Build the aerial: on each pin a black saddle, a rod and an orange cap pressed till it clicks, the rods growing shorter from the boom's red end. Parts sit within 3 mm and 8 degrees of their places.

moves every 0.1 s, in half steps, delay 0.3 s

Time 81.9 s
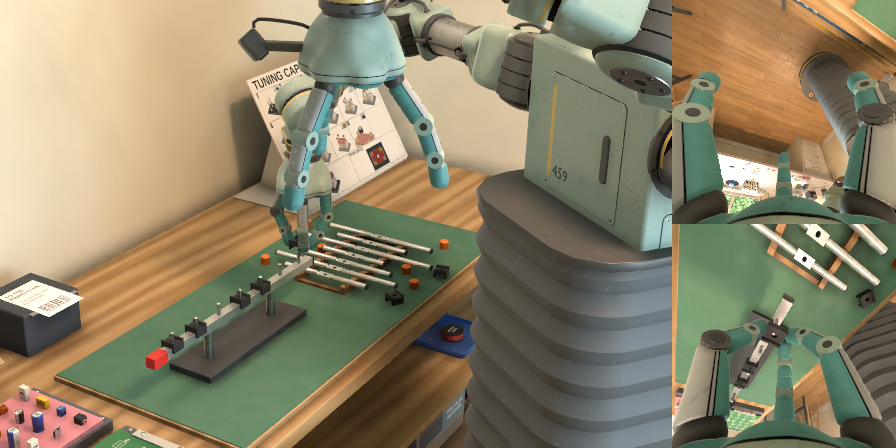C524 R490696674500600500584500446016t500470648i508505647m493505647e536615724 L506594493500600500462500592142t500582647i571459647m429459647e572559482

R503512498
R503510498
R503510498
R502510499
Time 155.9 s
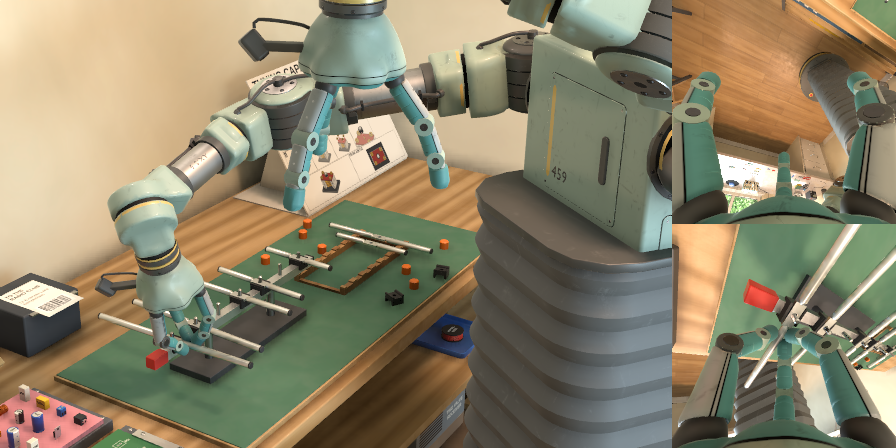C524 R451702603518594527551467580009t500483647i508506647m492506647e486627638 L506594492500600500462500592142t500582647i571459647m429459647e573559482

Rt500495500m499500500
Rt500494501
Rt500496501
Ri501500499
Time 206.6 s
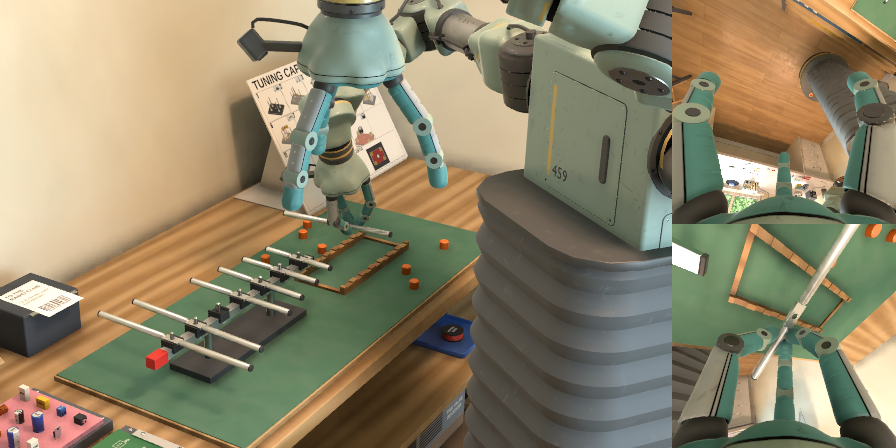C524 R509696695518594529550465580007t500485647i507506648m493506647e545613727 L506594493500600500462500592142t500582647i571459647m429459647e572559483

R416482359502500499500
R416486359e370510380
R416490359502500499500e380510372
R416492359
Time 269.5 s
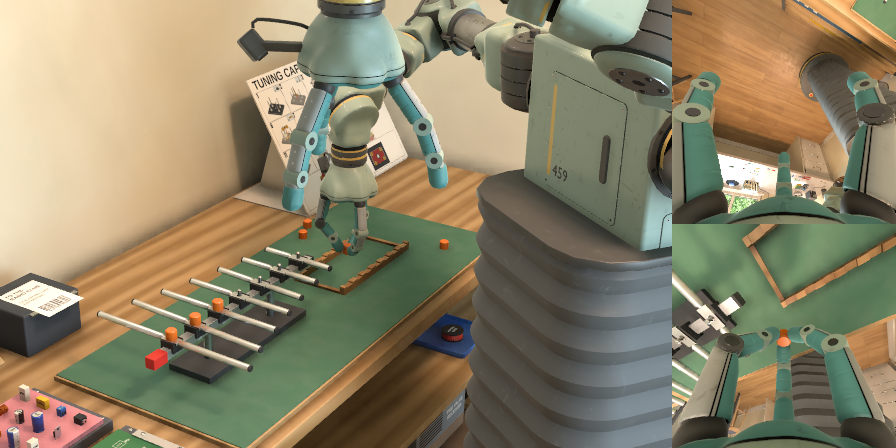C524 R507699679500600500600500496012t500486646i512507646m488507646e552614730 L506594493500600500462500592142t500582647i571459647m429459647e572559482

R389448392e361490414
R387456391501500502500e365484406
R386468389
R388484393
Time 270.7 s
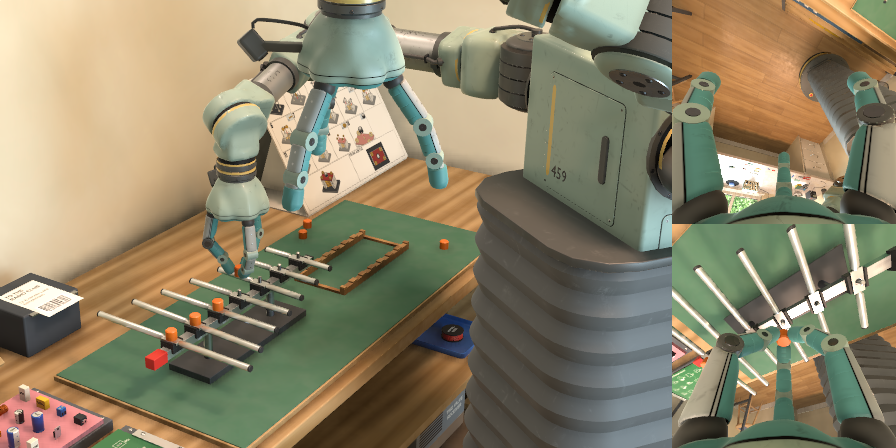C524 R466692641500600500600500496012t500486646i512507646m488507646e504615698 L506594493500600500462500592142t500582647i571459647m429459647e573559482

hold
hold
hold
hold
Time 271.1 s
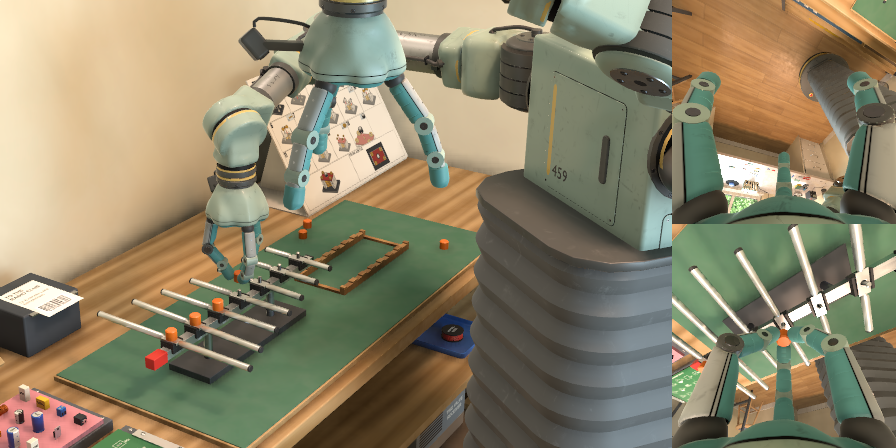C524 R466693641500600500600500496012t500486646i512507646m488507646e504616698 L506594493500600500462500592142t500582647i571459647m429459647e573559482

hold
Ri489493494
hold
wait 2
R503500501
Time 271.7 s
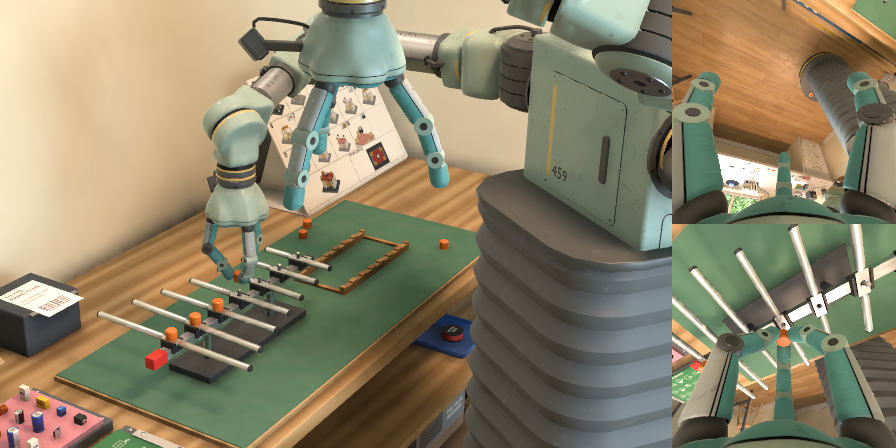C524 R466693641500600500600500496012t500486646i512506646m488507646e504616698 L506594493500600500462500592142t500582647i571459647m429459647e573559482

R503502501
R503506501
R503508501
R503510498
R503512498
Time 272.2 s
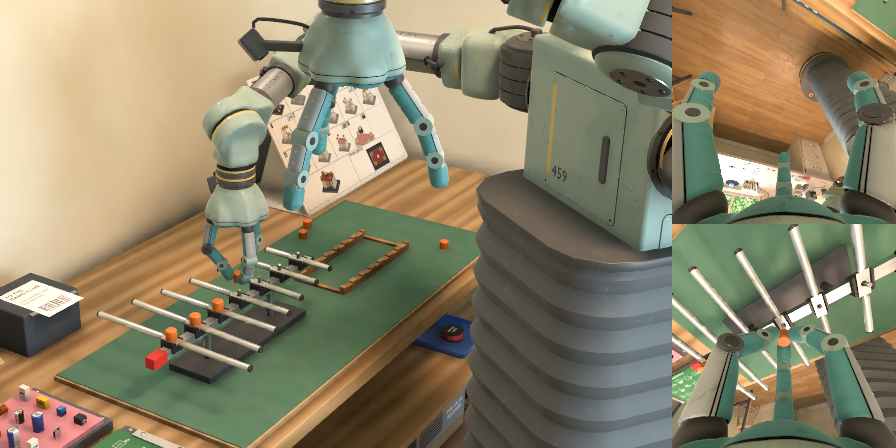C524 R466694641500600500600500496012t500486646i512506646m488507646e504616698 L506594493500600500462500592142t500582647i571459647m429459647e573559482

R503512498
R503512501
R503510501
R503510501
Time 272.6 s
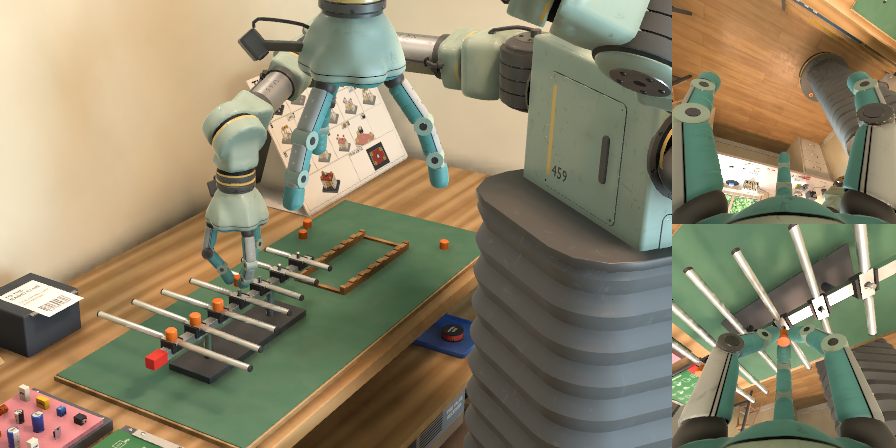C524 R466696641500600500600500496012t500486646i512506646m488507646e504617697 L506594493500600500462500592142t500582647i571459647m429459647e573559482

R503510498
R503510498i489494494m511492493
R502510499
hold
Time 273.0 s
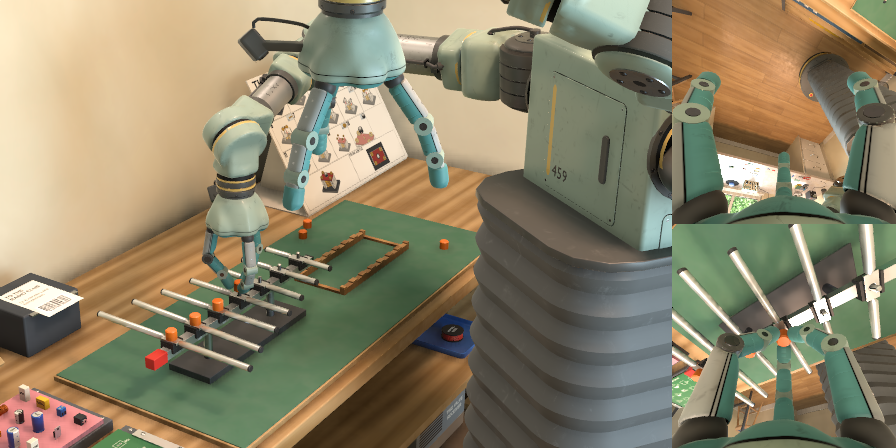C524 R466698641500600500600500496012t500486646i512506646m488507646e504618697 L506594493500600500462500592142t500582647i571459647m429459647e573559482

hold
hold
hold
Rt500505498i494497497m506496497
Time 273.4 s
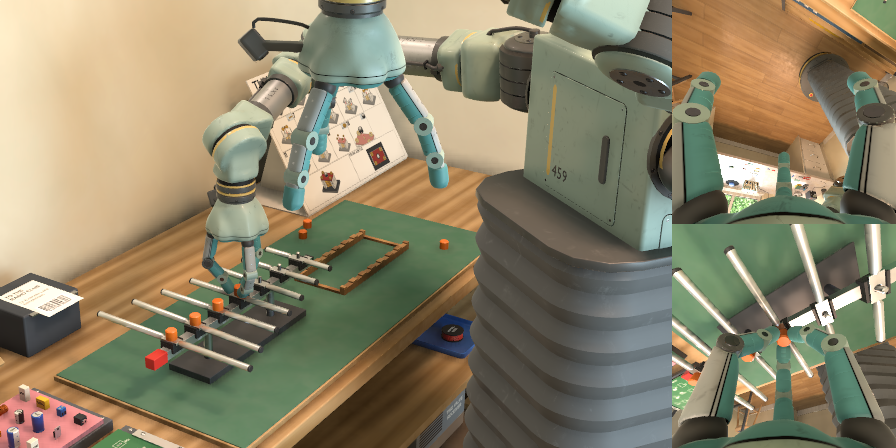C524 R466700641500600500600500496012t500486646i512506646m488506646e503619697 L506594493500600500462500592142t500582647i571459647m429459647e573559482

Rt500501500i499500500m501500500
Rt500498500i501501500m499501500
Rt500497500i502501500m498501500
Ri502501499m498501499
Ri502501500
R504496500
hold
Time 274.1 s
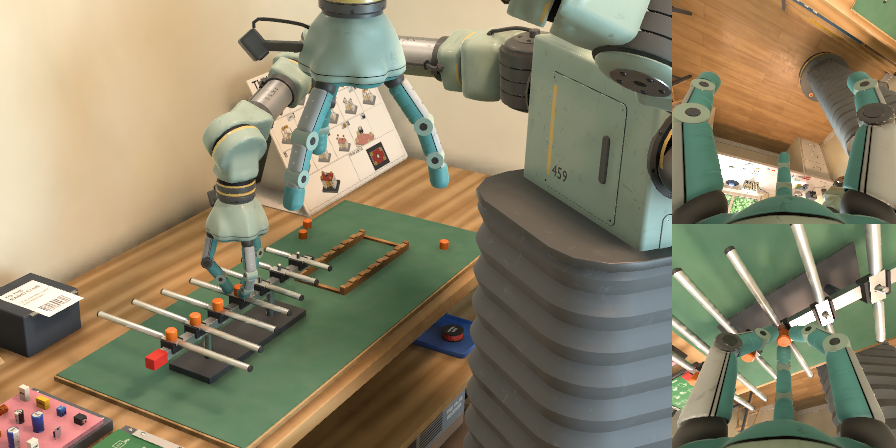C524 R466700641500600500600500496016t500484647i513508647m486508647e503619697 L506594493500600500462500592142t500582647i571459647m429459647e573559482

R504494500t500499500i501501500m499501501
R502492499
R502486499
R502480499
R503474498
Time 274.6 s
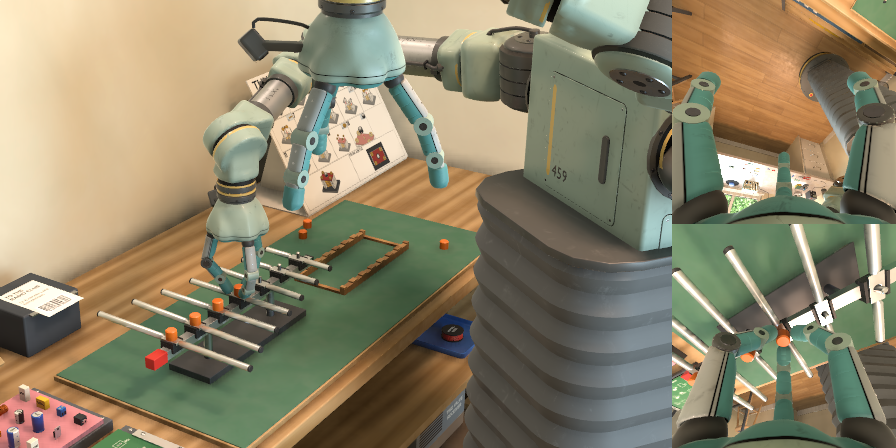C524 R466700641500600500600500496020t500482647i515509646m484509646e504619697 L506594493500600500462500592142t500582647i571459647m429459647e573559482

R503474498
R505478497
hold
hold
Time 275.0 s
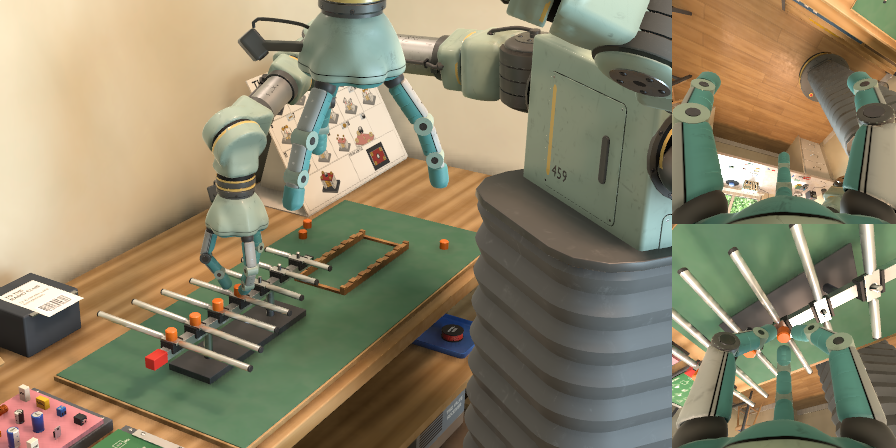C524 R466697641500600500600500496021t500482647i516509646m484509647e504618697 L506594493500600500462500592142t500582647i571459647m429459647e573559482

hold
hold
Rt500504500i497498500m504498500
R503498501t500505500i496498500m505497500
Rt500505500i496498500
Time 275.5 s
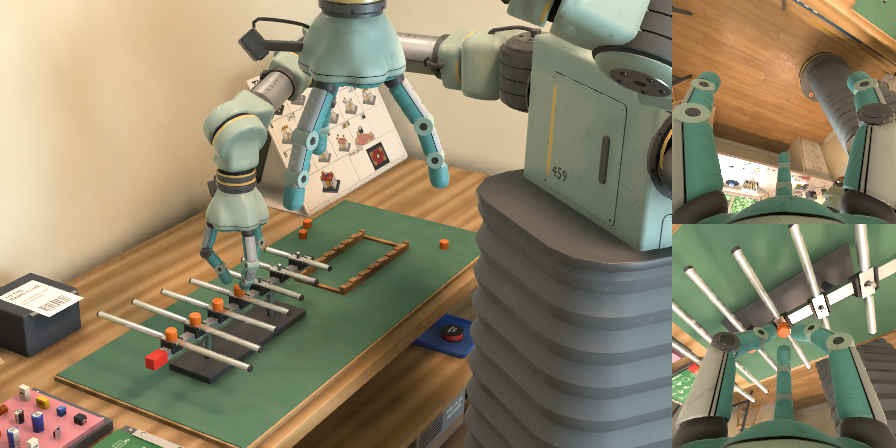C524 R466695641500600500600500496021t500482647i516509646m484509647e504617697 L506594493500600500462500592142t500582647i571459647m429459647e573559482

Rt500505500i496497500m505497500
Rt500505500i496497500m505497500
Rt500505500i496497500m505497500
Rt500505500i496497500m505497500
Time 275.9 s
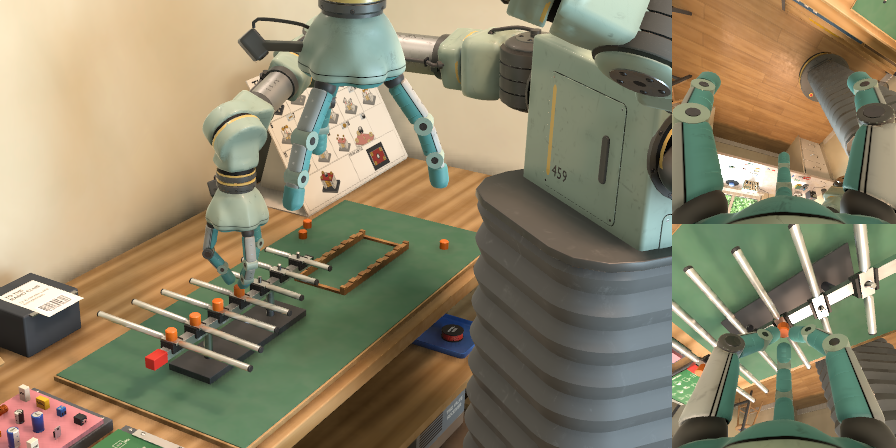C524 R466695641500600500600500496012t500487647i512507646m488507647e504617697 L506594493500600500462500592142t500582647i571459647m429459647e573559482

Rt500505500i496498500m505497499
Ri495498500m504498499
Rt500504498i496498498m505497497
Rt500505497i494496496m507495496
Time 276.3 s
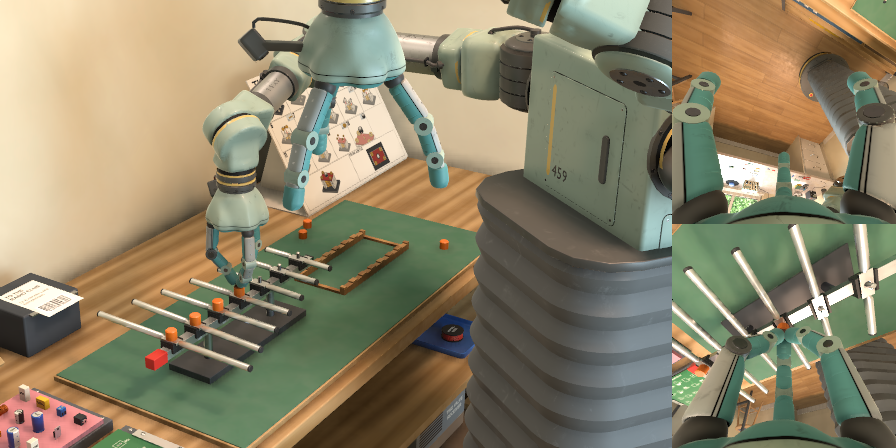C524 R466695641500600500600500496001t500492647i508504647m493504648e504617697 L506594493500600500462500592142t500582647i571459647m429459647e573559482

Rt500505497i494496496m508495496
R503500498
R503504498
R503510498
R502514499
R503518501
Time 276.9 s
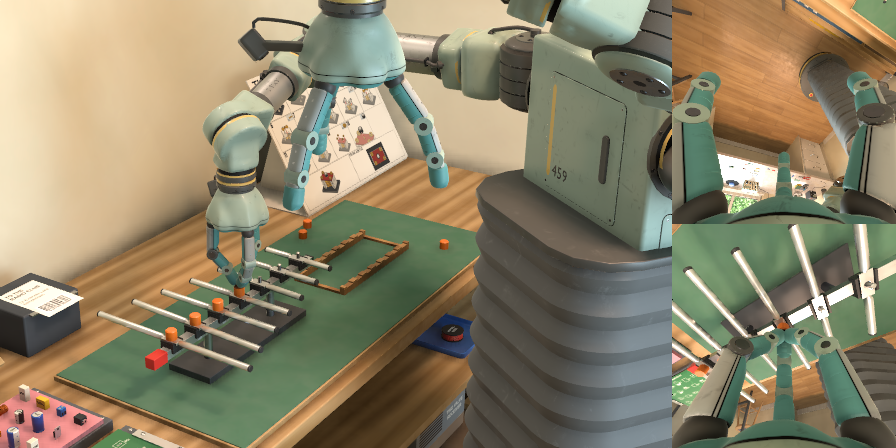C524 R466696641500600500600500496000t500493647i507504647m494504648e504617697 L506594493500600500462500592142t500582647i571459647m429459647e573559482

R501524502i494497497m506496497
R501528502t500508497i491495496m509494495
R501528502
hold
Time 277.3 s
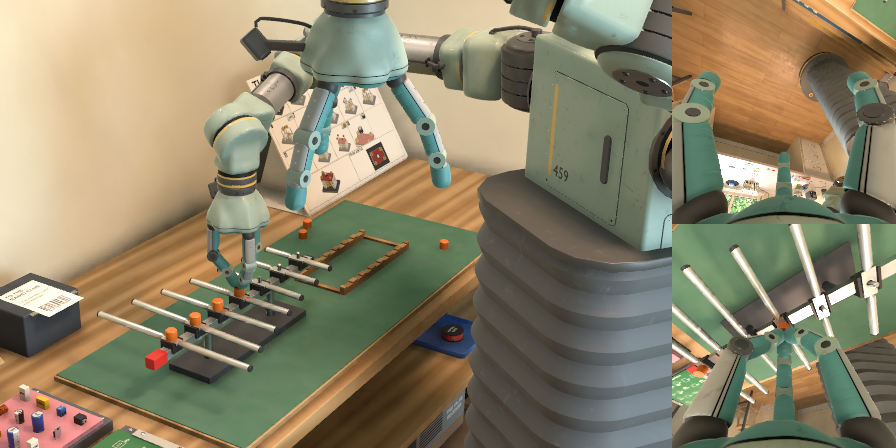C524 R466696640500600500600500496000t500493647i507504647m495504647e504617697 L507594493500600500462500592142t500582647i571459647m429459647e573559482

Ri491495495
hold
Rt500507496
hold
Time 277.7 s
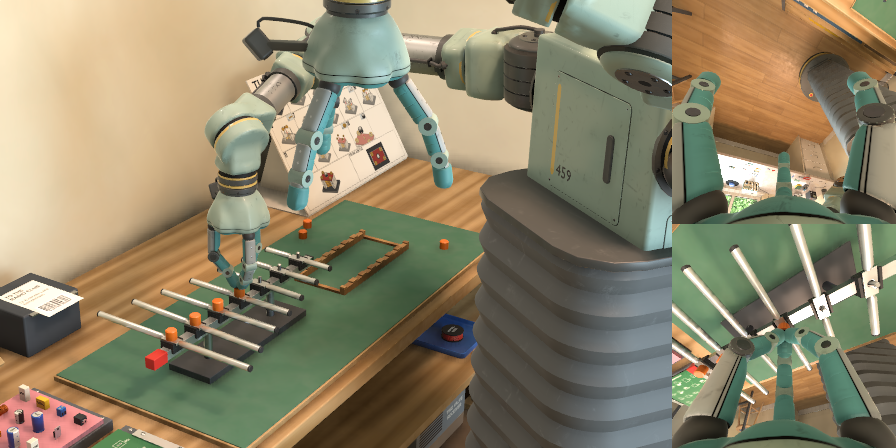C524 R466696640499600500600501496000t500493647i507504647m495504647e504618697 L507594493500600500462500593142t500582647i571459647m429459647e572559483

R502524503
R502506503t500502498i495498497m503497497
R503486505t500493499i504503499m494502499
R503472512t500487500i509506500m488506500
R506460525t500488500i510506500m487507500
R517460558m491505501
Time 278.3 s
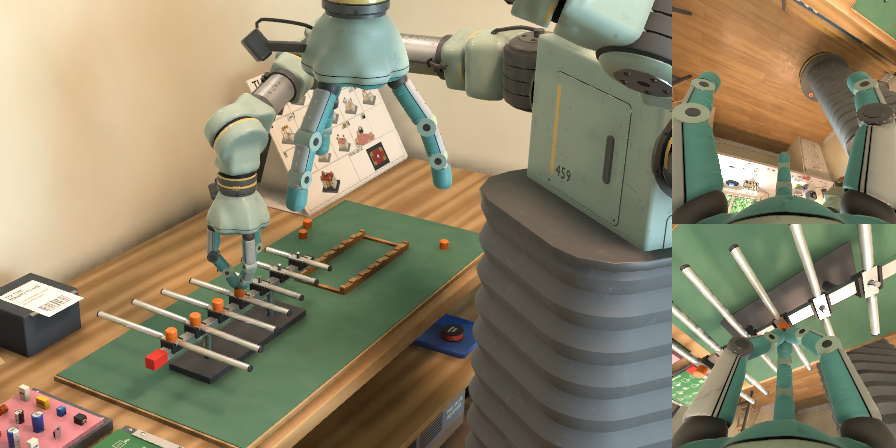C524 R466696640500600500600500496000t500493647i508504646m495504647e503618697 L507594492500600500462500592142t500582647i571459647m429459647e572559483

R527474591i504502501
R534490625
R536502644
R536512654
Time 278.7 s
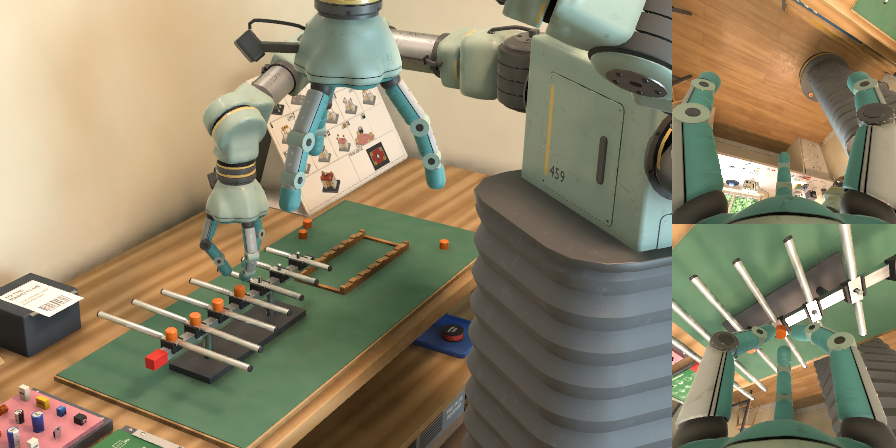C524 R466692645500600500600500496024t500480646i517510646m483510646e506616700 L506594493500600500462500592142t500582647i571459647m429459647e573559482

R533518658
R533522658
R536524659
R539526656
